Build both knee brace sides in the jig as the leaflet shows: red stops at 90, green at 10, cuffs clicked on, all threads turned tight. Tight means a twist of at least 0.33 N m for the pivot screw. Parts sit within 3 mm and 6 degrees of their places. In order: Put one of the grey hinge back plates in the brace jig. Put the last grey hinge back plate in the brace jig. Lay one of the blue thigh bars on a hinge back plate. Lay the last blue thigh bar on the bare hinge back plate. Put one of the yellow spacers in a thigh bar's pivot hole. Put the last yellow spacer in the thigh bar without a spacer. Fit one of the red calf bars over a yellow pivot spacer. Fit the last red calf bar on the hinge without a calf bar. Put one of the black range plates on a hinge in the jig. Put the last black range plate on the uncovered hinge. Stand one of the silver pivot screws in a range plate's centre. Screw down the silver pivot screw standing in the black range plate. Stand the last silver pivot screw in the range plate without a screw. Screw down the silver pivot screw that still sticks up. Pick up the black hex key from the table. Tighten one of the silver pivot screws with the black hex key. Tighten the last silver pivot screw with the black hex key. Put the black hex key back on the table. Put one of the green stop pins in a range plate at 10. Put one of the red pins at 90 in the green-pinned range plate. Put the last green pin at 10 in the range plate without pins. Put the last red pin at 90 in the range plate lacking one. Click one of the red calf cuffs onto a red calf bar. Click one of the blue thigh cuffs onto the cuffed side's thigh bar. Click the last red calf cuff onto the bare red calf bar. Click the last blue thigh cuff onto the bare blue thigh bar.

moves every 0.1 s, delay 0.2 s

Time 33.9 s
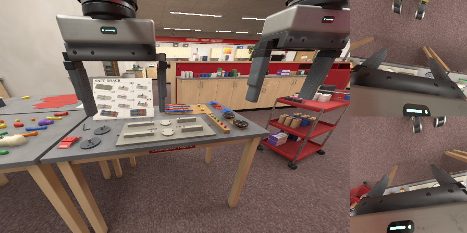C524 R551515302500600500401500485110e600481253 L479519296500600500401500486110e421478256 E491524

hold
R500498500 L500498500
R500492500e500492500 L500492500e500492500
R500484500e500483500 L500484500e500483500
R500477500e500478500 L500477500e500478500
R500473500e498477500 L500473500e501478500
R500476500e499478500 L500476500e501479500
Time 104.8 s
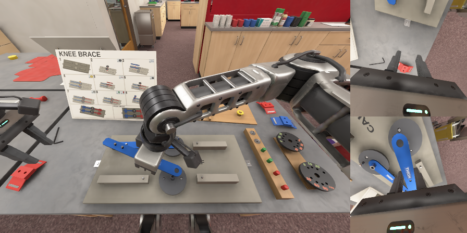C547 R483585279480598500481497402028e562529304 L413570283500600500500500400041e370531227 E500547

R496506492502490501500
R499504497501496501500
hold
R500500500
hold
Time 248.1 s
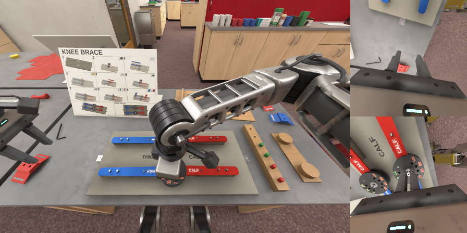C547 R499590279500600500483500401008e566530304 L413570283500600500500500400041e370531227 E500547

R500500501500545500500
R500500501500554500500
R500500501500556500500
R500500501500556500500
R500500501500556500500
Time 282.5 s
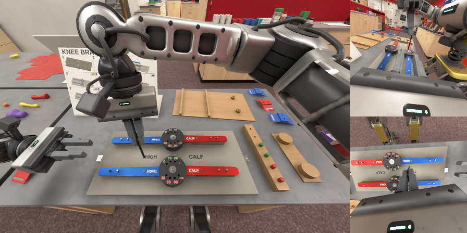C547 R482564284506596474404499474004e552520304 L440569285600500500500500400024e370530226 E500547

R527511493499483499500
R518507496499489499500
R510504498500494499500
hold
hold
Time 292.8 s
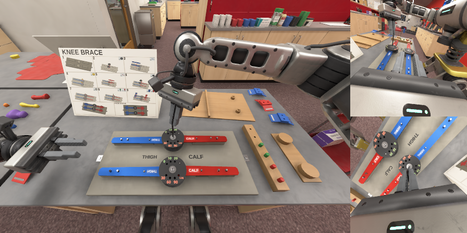C547 R499573309482596479423500564004e579525301 L438569285600500500500500400024e370530226 E500547

R500501500499517500500
R500501499500517500500
R500501499500517500500e507495497
R500501500500511500500
R500501500
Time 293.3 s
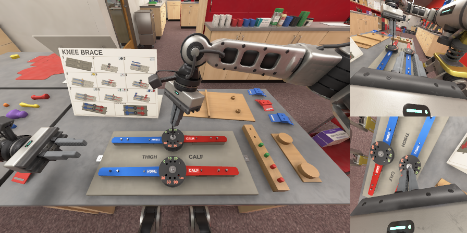C547 R500573309477596485446500584004e582524300 L438569285600500500500500400024e370530226 E500547

hold
hold
R500501500500508501500
R500501500500514501500
R500501500500515500500
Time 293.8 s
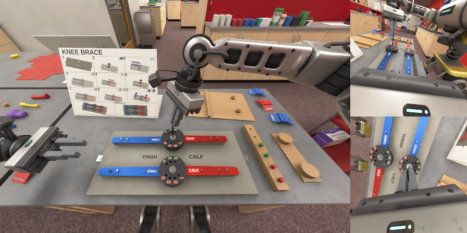C547 R500573309475596487454500589004e583523299 L438569285600500500500500400024e370530226 E500547

R500501500500516500500
R500501500500516500500
R500501500500515500500
R500501500500511500500
hold
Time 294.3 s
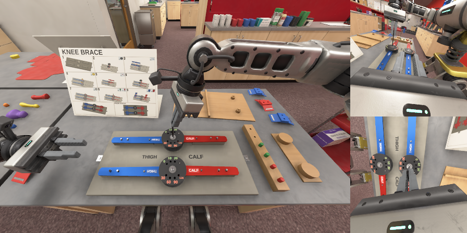C547 R500573308473596494478500598004e585522298 L438569285600500500500500400024e370530226 E500547

hold
R500501500500506501500
R500501500500509501500
hold
R500501501500504500500
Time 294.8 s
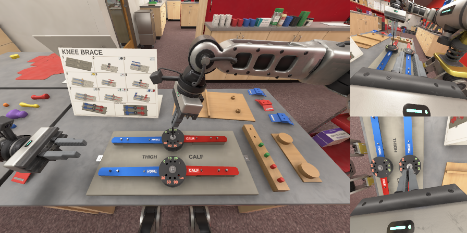C547 R500573308472596496486500599004e586522298 L438569285600500500500500400024e370530226 E500547

hold
hold
R500501501501494500500
R500501501501487500500
R500501501500489500500
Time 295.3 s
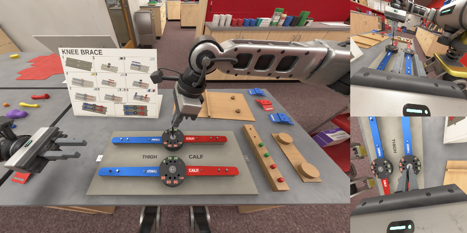C547 R500573308472596495484500599004e586522298 L438569285600500500500500400024e370530226 E500547

hold
hold
hold
R500498500
R500495500
hold
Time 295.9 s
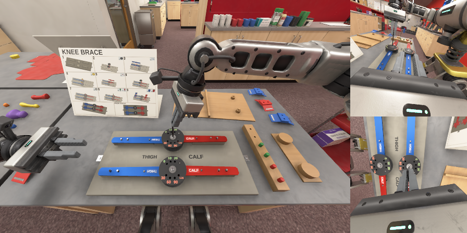C547 R500573308473596493475500597004e586523298 L438569285600500500500500400024e370530226 E500547

hold
hold
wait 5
R500499500 L506500500
R500496500 L515500500
R500487500 L526500500
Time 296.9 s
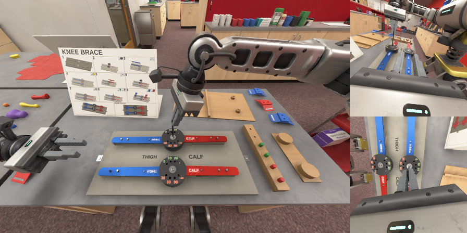C547 R500571308473596493475500597004e585522298 L439569285600500500500500400024e370530226 E500547

R497480498501497500500 L532500500
R485483489502482498500 L528500500
R473489480502466496500e462491512 L519500501
R466492476502458496500e453492512 L509500501
R466492475501457498500
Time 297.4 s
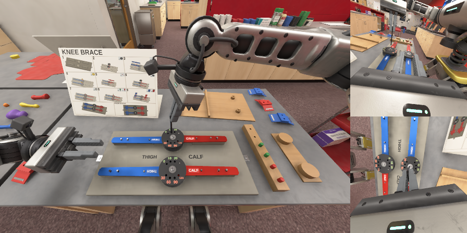C547 R495564305477597490457499590004e577518301 L452569285600500500500500400024e370530231 E500547

R467492475499457499500
R467492476498457500500
R470493478497461501500
R475494481497467501500
R482496486498477501500
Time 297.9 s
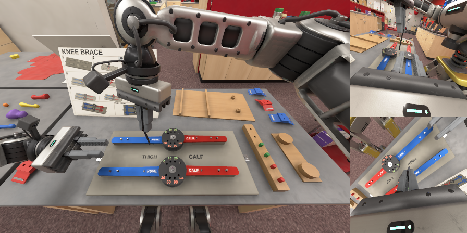C547 R477560292493597477405501531004e550517304 L454569285600500500500500400024e370530231 E500547

R489497492498486501500
R495498497499493501500
hold
hold
hold
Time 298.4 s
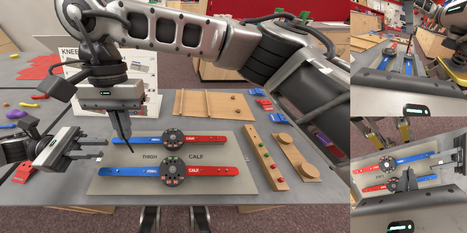C547 R470558287500596472400500500004e541517302 L454569285600500500500500400024e370530231 E500547

L504500500
L510500500
L519500500
L526500500501500500500
L530500500
L529500500
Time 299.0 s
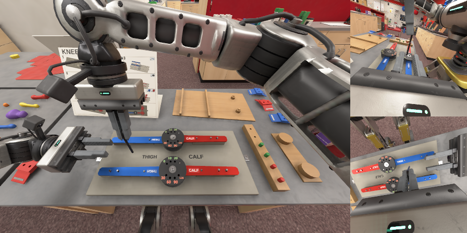C547 R470558287500596473400500500004e541517302 L460569285600500500500500400024e370531235 E500547

L521500500
L512500500
L506500500
hold
hold
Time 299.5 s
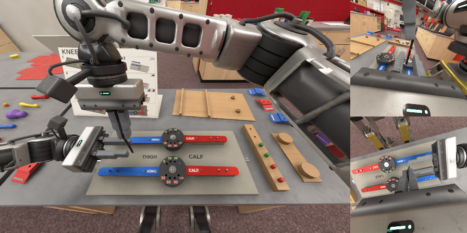C547 R470558287500596473400500500004e541517302 L471569285600500500500501400024e371533242 E500547

L499500500500500500477
hold
hold
L500500500
hold
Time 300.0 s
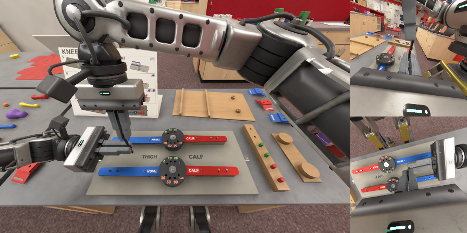C547 R470558287500596473400500500004e541517302 L471569285600500500500500400005e371533242 E500547

hold
R500500500500500500520
hold
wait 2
R500498500
R500493500
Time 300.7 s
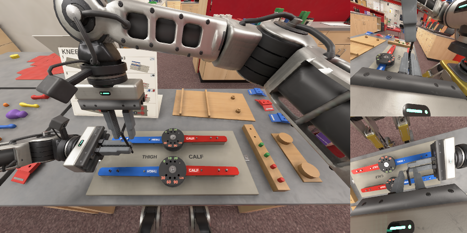C547 R470558287500596473400500500024e541517302 L471569285600500500500501400005e371533242 E500547

R500481499
R500466499e499475495
R514470500e514471496 L497501501501500501500
R538491499502500500500e539486502 L492503503502500503500
R555508498504500500500e556502505 L483507508506500508500
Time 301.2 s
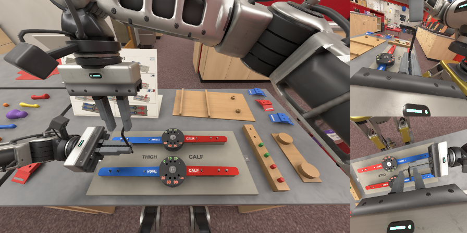C547 R473547287500596473400500500024e543509301 L471569286600501500500501400005e371533242 E500547

R560512498504500500500e560508502 L472510513510501514500
R560513498504500500500e560508496 L461513518514502519500
R560513497504500499500 L454514521516504522500
R561513497503500499500 L450512523517505523500
R561513498503500499500 L447509524517507524500
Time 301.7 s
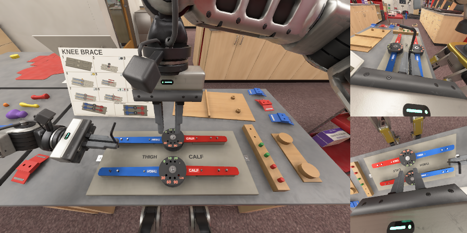C547 R504552285499598481400499501024e575511300 L454575293596528500494521402005e370530235 E500547

R560513498504500499500 L447507523516509525500
R560513498504500499500e559511465 L446506523515510525500
R561513498504500500500 L446505524514511525500
R561513498504500500500 L445505524513513525500
R561513497504500499500 L445505523512514525500
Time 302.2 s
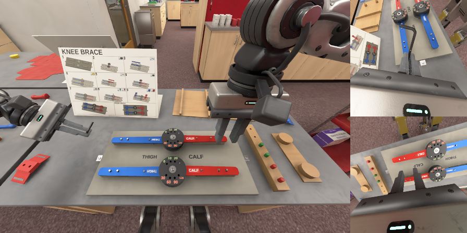C547 R536559284499599488400499501024e607519283 L424579306574568500464539415005e370529236 E500547

R560513497504500499500 L445504523511515525500
R560513498504499499500 L445503524510517525500
R561513498504499499500e517507460 L444503524508518525500e505490524
R558512498504500499500 L444503524506518525500e506488524
R553511497504500500500 L444502524505518525500
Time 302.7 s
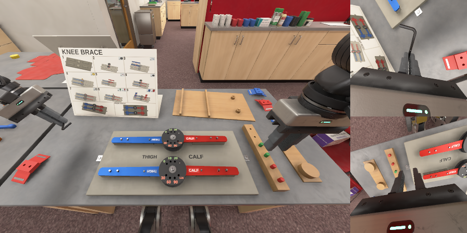C547 R568566283500600495400500500024e628527249 L394581319536593500427528438005e372527247 E500547

R542508497503500500500e503498451 L451510519503516522500
R526505500502500499500e500501473 L462522516501513517500
R514503501e500500486 L476533511500509512500e504501514
R506501500e501499495 L490540506
Re500500500 L498538502
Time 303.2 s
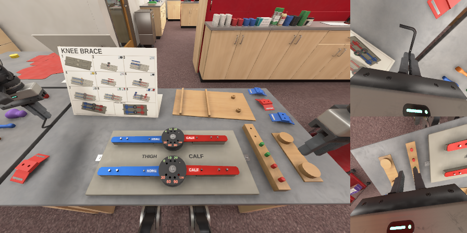C547 R588570282500600500400500500024e630526225 L371589328502600499408501460005e375525257 E500547

L501528500
L501514500
L501505500
hold
hold
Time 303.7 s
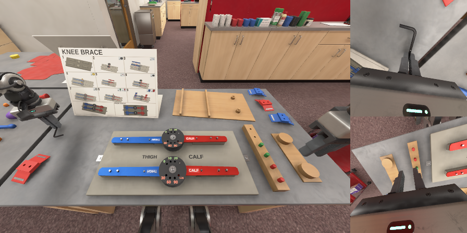C547 R588570282500600500400500500024e630526225 L370601329500600500408500461005e376528259 E500547

L500504500
L500507500
L500508500
L500507500
hold
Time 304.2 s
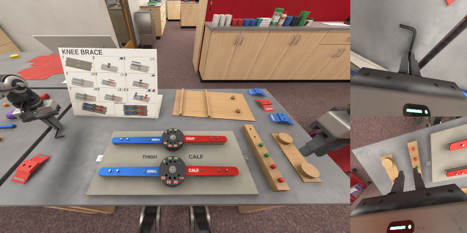C547 R588570282500600500400500500024e630526225 L370604329501600500408501461005e376528260 E500547

hold
L500501500
hold
L500501500500500500514
hold
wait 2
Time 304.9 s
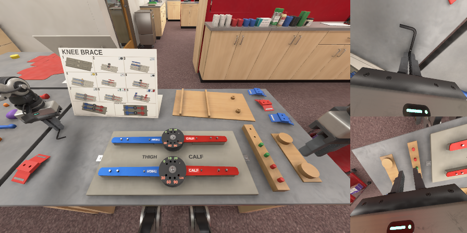C547 R588570282500600500400500500024e630526225 L370605329500600500408500461019e376529260 E500547

R500500501
R498504506 L500499500
R496509512 L500495500
R492516523 L500483500
R489523533 L501471500
R487525536 L502459499
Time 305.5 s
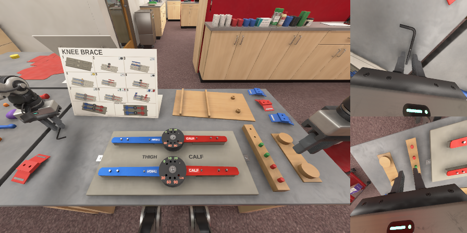C547 R586574288500600500400500500024e630527231 L370601329501600500408500461019e376528259 E500547

R489523532 L505453494
R492517522 L516462483
R496511513 L526477471
L535490462
R500501501 L540497457500500500500
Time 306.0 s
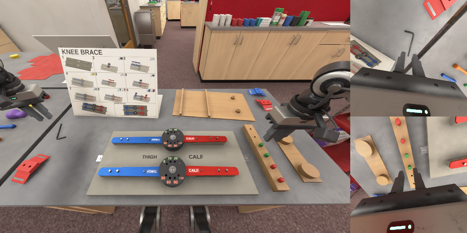C547 R581585302500600499400500500024e628530248 L376582321500600500408500461019e373525249 E500547

L542498456
L542495455
L542489456
L540483457
L536481462
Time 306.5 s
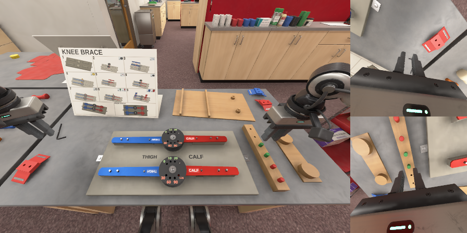C547 R581585302500600500400500500024e628530248 L398578298500600501408500461019e370529231 E500547

L531483468
L522488477
L514493485
L507497493
hold
